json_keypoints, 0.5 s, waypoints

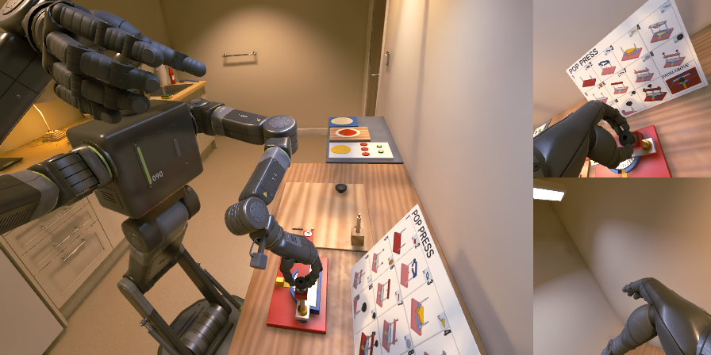R 492 -273 685, 85 35 -39, 45 -88 18, 96, tips 15 -12 123, 21 106 124, 4 106 125, -13 107 122, -28 104 102. L 498 -54 166, 0 0 -100, -84 -54 0, 22, tips 15 -26 124, 24 -63 126, 6 -63 125, -10 -43 56, -22 -42 51. Base. Camera 693 -460 716, -47 73 -50, 87 49 -10
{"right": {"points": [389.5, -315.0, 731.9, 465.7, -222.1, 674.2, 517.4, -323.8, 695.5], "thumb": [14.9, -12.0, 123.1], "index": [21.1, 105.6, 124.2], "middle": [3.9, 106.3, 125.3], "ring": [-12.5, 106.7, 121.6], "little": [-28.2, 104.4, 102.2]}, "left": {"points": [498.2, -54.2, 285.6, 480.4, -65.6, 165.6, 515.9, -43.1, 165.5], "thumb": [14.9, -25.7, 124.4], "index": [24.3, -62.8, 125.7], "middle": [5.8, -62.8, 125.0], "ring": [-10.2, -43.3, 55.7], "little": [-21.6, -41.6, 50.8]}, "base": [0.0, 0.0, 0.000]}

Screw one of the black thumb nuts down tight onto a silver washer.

{"right": {"points": [389.4, -315.2, 731.9, 465.6, -222.3, 674.2, 517.3, -324.0, 695.5]}, "left": {"points": [498.0, -54.5, 281.0, 486.4, -61.5, 161.0, 509.7, -47.8, 161.0], "thumb": [16.8, -39.8, 121.3], "index": [22.4, -55.1, 123.8], "middle": [5.6, -57.2, 123.0], "ring": [-10.4, -43.6, 55.5], "little": [-21.2, -41.6, 50.8]}, "base": [0.0, -0.1, 0.000]}
